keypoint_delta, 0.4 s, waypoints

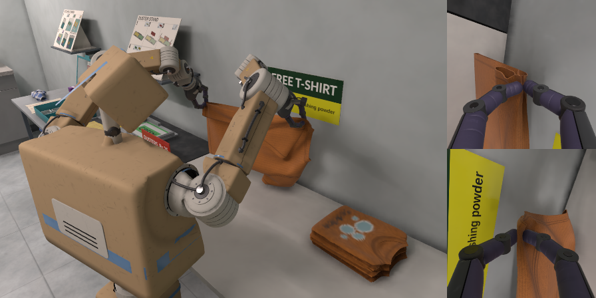R 254 454 1130, 60 70 39, -41 69 -60, 0, tips 0 -9 145, 0 7 145. L -99 454 1372, 32 72 61, 41 -69 60, 0, tips 0 10 144, 0 -6 143. Base. Camera 1579, -2 44 90, 100 5 0

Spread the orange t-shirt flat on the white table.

R474539460498503499498502498t500521489i500471482 L473539461499502499499502498t500475486i500530479 B500500500
